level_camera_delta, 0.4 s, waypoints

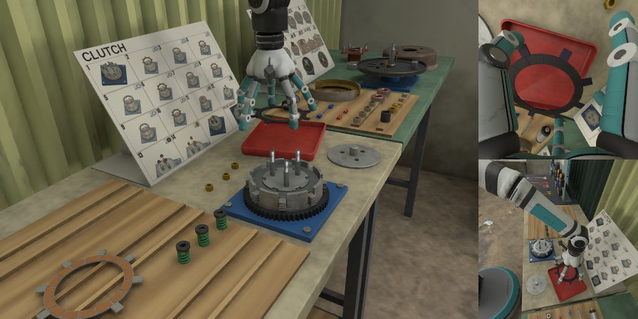R 57 313 838, 0 100 -1, -52 1 86, 139, tips 0 -80 147, 96 -31 142, 41 57 149, -47 68 146, -95 -31 142. Camera 398, -3 45 89, 100 6 0

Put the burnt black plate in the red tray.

R501507515501504500484t500510501i495502502m499499500r507485503l506502503
